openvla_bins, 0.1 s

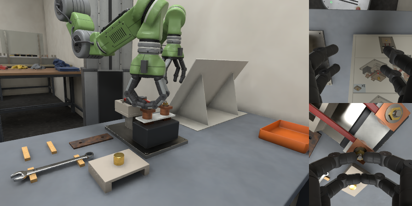R -23 15 532, -5 97 25, 98 10 -18, 7, tips 19 -12 130, 18 12 131, -18 7 129, -18 -6 129. L 71 -100 816, -6 97 25, 78 -11 62, 71, tips 18 44 147, 18 -43 146, -18 -44 147, -18 44 146. Base. Camera 271, 5 -97 -25

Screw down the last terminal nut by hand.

126 127 130 125 167 138 0 128 128 128 128 128 127 128 127 128 128 128 128 128 128 128 128 128 128 146 128 128 128 128 128 128 128 128 128 128 128 128 128 128 128
